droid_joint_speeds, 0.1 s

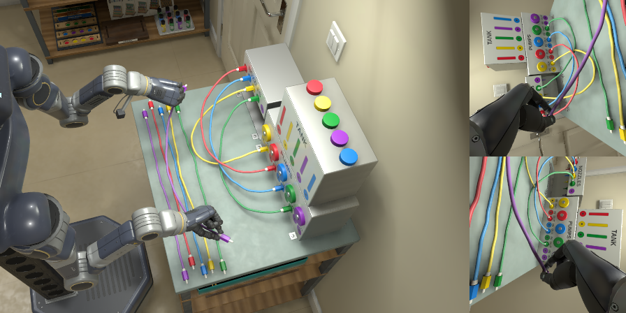R joints 22 7 -19 125 4 -74 -63, 487 -246 992, 52 -53 -67, 71 71 -1, 0, tips 15 37 125, 16 56 126, 7 45 63, -10 43 56, -22 41 51. L joints 47 25 -54 127 9 -84 -45, 494 227 1036, 54 51 -67, -69 73 1, 0, tips 15 -37 125, 16 -56 126, 7 -45 64, -10 -42 57, -22 -41 52. Torso joints 608. Base. Camera 331 -653 2194, 20 46 -87, 95 -30 6

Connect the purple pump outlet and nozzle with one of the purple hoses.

[0.27, 0.38, 0.20, -0.56, 1.06, -0.04, -0.88, 1.00, 0.006, -0.012, 0.010, 0.003, 0.020, 0.010, 0.000, 0.000, 0.000, 0.000, 0.000, 0.000, 0.000, 0.000, 0.000, -0.18, 0.50, 0.23, -0.50, 0.99, 0.27, -0.32, 1.00, 0.000, 0.000, 0.000, 0.000, 0.000, 0.000, 0.000, 0.000, 0.000, 0.000, 0.000, 0.000, 0.000, 0.000, 0.000, 0.000, 0.000, 0.000, 0.00]
